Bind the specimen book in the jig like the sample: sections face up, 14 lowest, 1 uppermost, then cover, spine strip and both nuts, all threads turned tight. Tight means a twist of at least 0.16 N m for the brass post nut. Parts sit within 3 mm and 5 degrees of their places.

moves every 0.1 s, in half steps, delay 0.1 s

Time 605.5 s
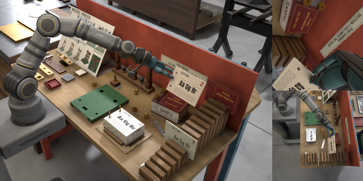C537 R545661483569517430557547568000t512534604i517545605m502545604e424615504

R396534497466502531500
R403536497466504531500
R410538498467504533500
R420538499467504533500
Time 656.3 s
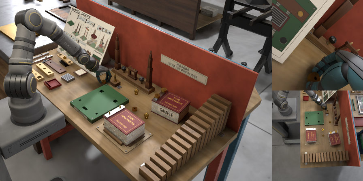C537 R468720562501600501589498546021t513522605i518556605m503557605e401616517

Rt501512496i500494498m500496498
hold
R501500498t500512497i499492498m501493498
Rt500511497
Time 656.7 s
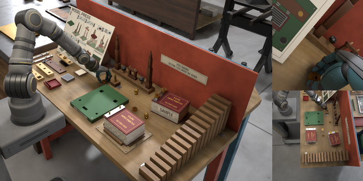C537 R468720562501600501589498546018t513525604i518555605m503557605e401616517

Rt500507499i500495499m500495499
Ri500496499
Rt500508498
R503494500
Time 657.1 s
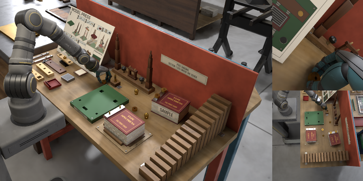C537 R468720561502600501589498546019t513524604i518554605m503556605e401616517

R503484500
R501464498500506500500
R500444497500512500500
R500426487502522501500
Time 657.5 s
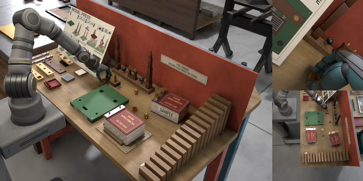C537 R468715561501600501590499544019t513524604i518554605m503556605e396616517

R502418473503528503500e414504494
R503426443507530504500t500510497i500495498
R506440414509528505500t500511497m501495498
R511456390512528507500t500512496i499494498m501494498
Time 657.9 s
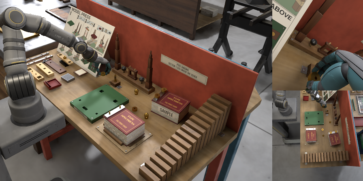C537 R468703555500600504596499530018t513524604i518554605m503556605e386615515

R512464380512528507500
R510466376514528509500
R510468376514528509500t500512497
R511468374512528507500
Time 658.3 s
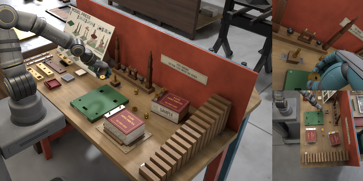C537 R470696534497599512599502513018t513524604i517554605m503556605e384607502

R513470375509530508500
R517474376503536505500
R523478379495544503500
R530482379487550500500
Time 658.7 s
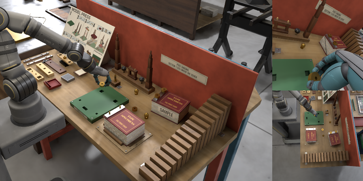C537 R472691512495598519600506493018t513524604i517554605m503556605e381604493

R533486379482554500500
R536490379477556499500
R537492380477556499500
R537496390479552500500
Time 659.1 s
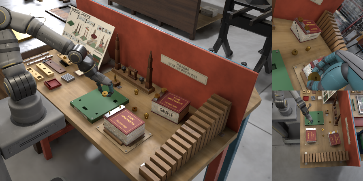C537 R478689490500600510592504460018t513524604i517554605m503556605e381609504

R531502403482546500500
R522510433487532500500
R512514463493518499500
R506510484
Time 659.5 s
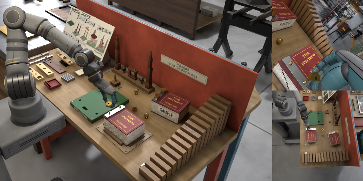C537 R482689475501600500578499438018t513524604i517554605m503556605e391615515

hold
hold
hold
R502506501497500500500
R503512503495500503500
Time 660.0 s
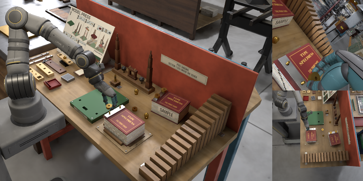C537 R483690473501600499577499437018t513524604i517554605m503556605e393615516

R502518504493500505500
R503518505495500506500
R503518503496500505500
R503518503497500503500
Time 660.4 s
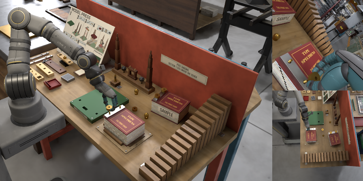C537 R483693474499600496577498437018t513524604i517554605m503556605e394617518

R502516501
R502512501
hold
hold
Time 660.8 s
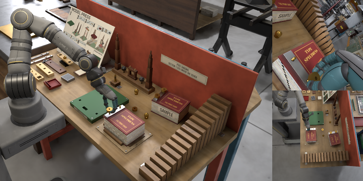C537 R483696474498600495577498437018t513524604i517554605m503556605e396618519

hold
R503506500
R503510500
R501512498
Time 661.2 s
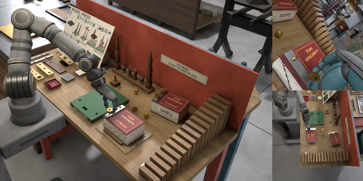C537 R483697474498600495577499437018t513524604i517554605m503556605e397618519

R500508500
hold
hold
R503502500499516502500
R503502500499536502500t500513496i500494499m500493497
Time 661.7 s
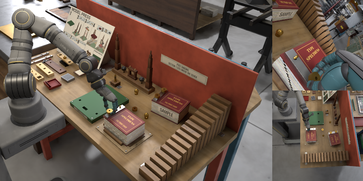C537 R483698474498600495577498437018t513524604i517554605m503556605e397618519

R504502498500572500500
R503502497500602500500
R503502497500624500500
R503502497500630500500
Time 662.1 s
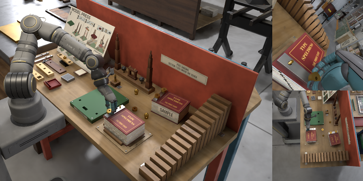C537 R483698474496600496549499413018t512525604i518554605m503556605e402631530

R501502496500632500500
R498502496502632501500
R498502496502632501500
R497502497503632500500e607528446
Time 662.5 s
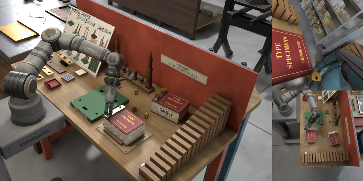C537 R484698473495600500470498405018t512525604i518554605m503557605e420646531

R497502500502632501500e596500432
R497502500502624501500e577462421
R499500502503586500500
R500500503501542498500
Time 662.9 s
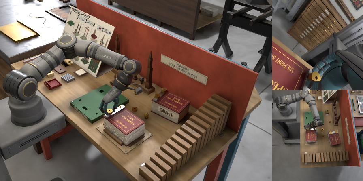C537 R483698472496600504410498457018t513525604i518554605m503556605e438646520

R499500504501512498500
hold
hold
R501500506495488496500t500509497i500495498m501494498e484484507
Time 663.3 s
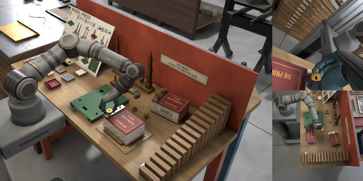C537 R483698472497600505403498475018t513525604i518554605m503556605e440643516

R498502509491474492500t500503499i500498499m500498499e467472517
R498502509494442492500t500499500i500501500m500501500
R498500506497412495500t499499500i500501500m500502500
R500500503500390497500t498499500i500502500m500503500
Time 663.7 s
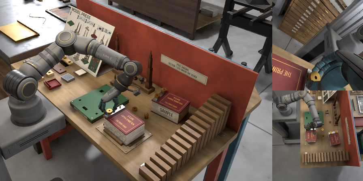C537 R483699473499600500408500462020t515523604i518555605m503556605e436640518

R500498503500382500500t498499500i500502500m500503500
R502498501500380500500t499497500i500503500m500503500
R502498501500380500500t499497500i500503500
R503498500500382500500m500501500
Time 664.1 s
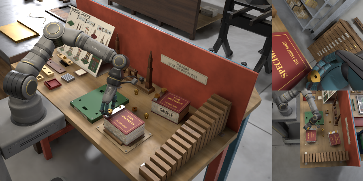C537 R483699473500600500453500412025t513521604i518559605m503560605e421634525

R500498500500382500500
R500498500500384500500t500499500
R500500500500384500500t500499500
R502500501500386500500t500499500
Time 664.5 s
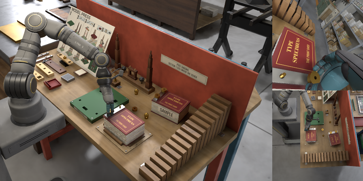C537 R483698473500600500525500403029t513519604i518561605m503561605e405622522

R503500500500386500500
R503500500498392499500
R502500501500398497500
R502502501501424498500
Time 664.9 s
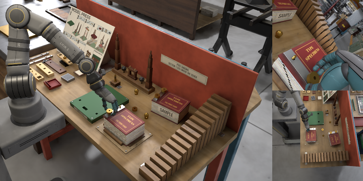C537 R483698473499600500582501443030t513518604i518561605m503561605e398607503

R500504500500458500500
hold
hold
hold
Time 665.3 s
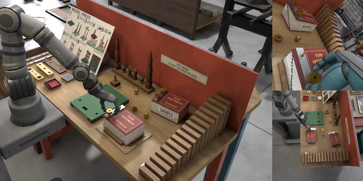C537 R483699474500600500597500474030t513518604i518561605m503561605e397601486

Rt500505500i499496500m500496500
hold
Ri500496500m500496500
Rt500499500i500496500m500496500
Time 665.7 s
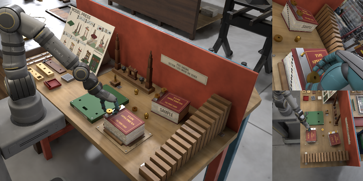C537 R483698474500600500596500474025t513520604i518558605m503558605e397601487

Rt500501500i501500500m500501501
Rt500506499i500498499m500501500
Rt501511497i500496498m500499499
Rt501510498i499496499
hold
R503500500t500510498i500495499
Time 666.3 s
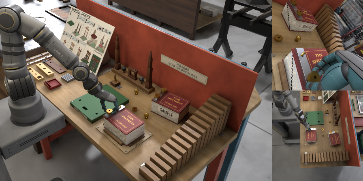C537 R483699474500600500596500473021t513522604i518555605m503555604e397601487

R503498500500520500500t500512497i500494498m500498499
R504498498500552500500t501513496i500493498
R504498498500584500500t501513496
R503502500500604500500t502514496i499492498m500496499e515570645
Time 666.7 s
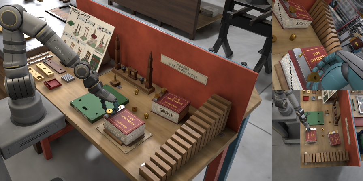C537 R483698474500600500586500449019t512523604i518554604m503555604e397605500

R503502500500614500500
R501500498500620500500
R500500500500622500500
R500500500500622500500
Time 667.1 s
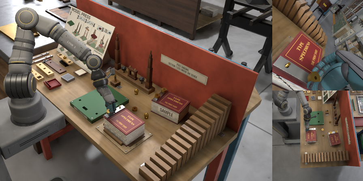C537 R483698473500600500539500408019t512523604i518554605m503555604e401616517

R500502500502622501500
R499502502502620501500
R499500502502620501500
R499500502502620501500
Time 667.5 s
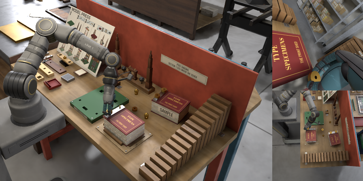C537 R483698473501600500465500406018t513524604i518555605m503556604e416630525

R499500502502622501500
R499500502502622501500
R499500502500620500500
R499500502500620500500e562508445
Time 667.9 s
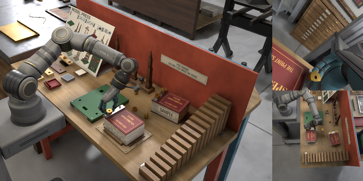C537 R483698473500600500410500456019t513524604i518555605m503556604e433638520

R500500503500610500500e546494445
R500500503503576500500
Rt500512497i500490497m501495499
hold
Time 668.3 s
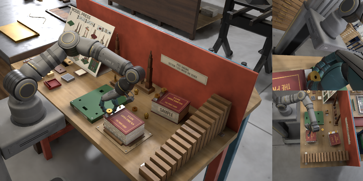C537 R482698473500600500401500515019t514524604i518555605m503555604e442638511

hold
hold
R502500501498488499500t500509498i499494498m500497499
R502502501498474499500t500503500i500498500m500499500
R503502503498436499500t500499500i500501500m500501500
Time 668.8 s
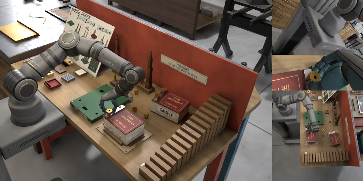C537 R482698473500600500401500514019t514523604i519555605m504555605e442638511

R502502501500402500500t500499500i500501500m500502500
R502500501500376500500t499498500i500502500m500502500
R500498500500368500500t499498500i500501500m500502500
R501498498500366500500t499497500i500502500m500503500e408464548
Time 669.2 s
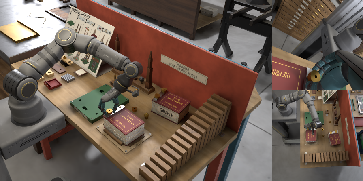C537 R483699473500600500406500466023t514522604i519558605m504557605e436636516

R501498498500366500500
R501498498498368499500t500498500
R500498500498368499500t500498500i499501500m500501500
R500498500498366499500i499501500
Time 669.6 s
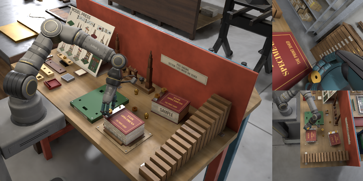C537 R483699473500600501460501408028t513519604i519560605m504560605e420629522

R500498500497366500500t499499500m500501500
R500498500497368500500
R502500501500370500500
R502500501500370500500
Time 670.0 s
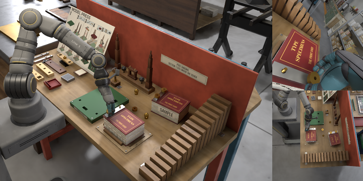C537 R483698473500600500541500409030t513518604i518560605m504561605e403615516

R502500501500378500500
R500504500500416500500
R500504500500460500500
R503502500
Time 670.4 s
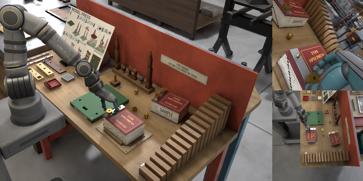C537 R483698474500600500591501460030t513518604i518560605m503561605e398602492

hold
hold
R503498500500500500500t500503500i500497500m500498500
Rt500505500i500495500m500496500
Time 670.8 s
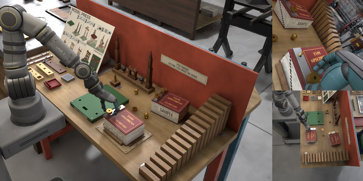C537 R483699474500600500593500464030t513518604i518560605m503561605e398602490

R502500501t500505500i500495500m500496500
Rt501500500i500495500m500495500
Rt500499500m500496500
Rt500505499i500498499m500501500
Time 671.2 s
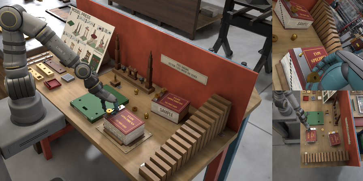C537 R483699474500600500593500464023t513520605i518555606m504556605e398602490

Rt501511498i500496499m500500499
R500500500t501509498i500497499
R501498498500508500500i499496499m500499500
R503496500500544500500t500508498i499495498
R504498498500584500500
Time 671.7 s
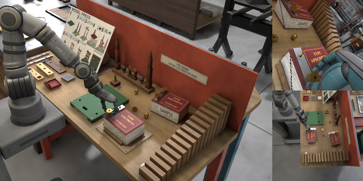C537 R483699474500600500593500463021t513522604i518555605m504556604e398602491

R503500500500614500500t501510498i500494499m500499500
R503502500500624500500t503512497m500498499e540580624
R502502501500626500500t504514497i500493498
R503502500500628500500t504515496i499492497m500498499
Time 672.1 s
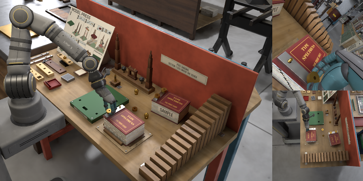C537 R483698473500600500547500412020t511522604i518554605m504555604e403616516

R503502500500628500500t504515496i499491497
R503500500502626501500
R502500501502626501500
R502500501502626501500t505514496
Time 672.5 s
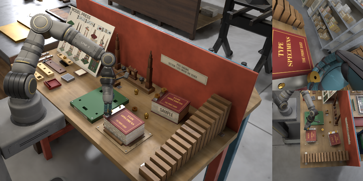C537 R483699473501600500471500404019t511523604i518554605m503555604e419629523

R502500501500626500500
R502500501502626501500
R500500500502626501500
R500500500502626501500
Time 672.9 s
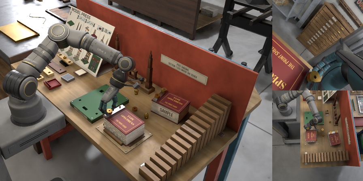C537 R483699473501600499417500445019t512524604i518555605m503555604e432635519

R502500501500626500500
R502500501501620498500
R502500501503584500500
R502500501503542500500
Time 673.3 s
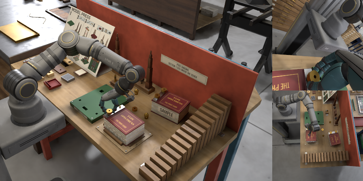C537 R482699473500600499402500519019t512523604i518555605m503555604e442638510

R502500501
hold
hold
R502500501500490500500t501507499i500494499m500499500
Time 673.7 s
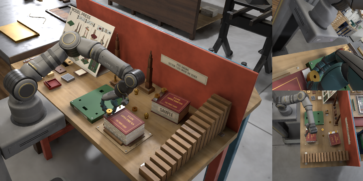C537 R482699473500600500407500536019t513523604i518555605m503554604e444638508

R502500501500474500500t501500500i500499500m500499500
R502500501498440499500t500499500i500501500m500501500
R501500498500408497500t500499500i500501500m500502500e472500537
R501500498501386498500t499498500i500502500m500503500
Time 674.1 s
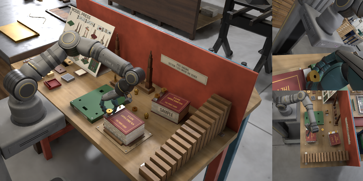C537 R482699474500600500401500515022t513522604i518557606m503555604e443638510

R501500498500378500500t499497500i500502500m500503500
R502498501500378500500t499496500m500503500
R502498501500378500500i500502500
R502498501500378500500
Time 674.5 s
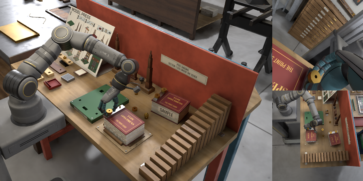C537 R483699473500600501418501443028t513519604i518560606m503559604e434635518

R501498498498378499500m500502501
R500498500498378499500
R500498500498378499500
R500500500497378500500
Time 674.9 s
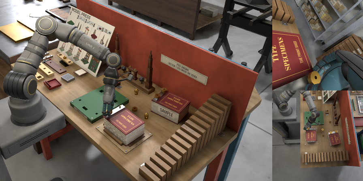C537 R483699473500600501480501402031t512517604i518561606m503561605e417627522

R501500498500378500500
R503500500500378500500
R502500501500378500500
R502498501498380499500
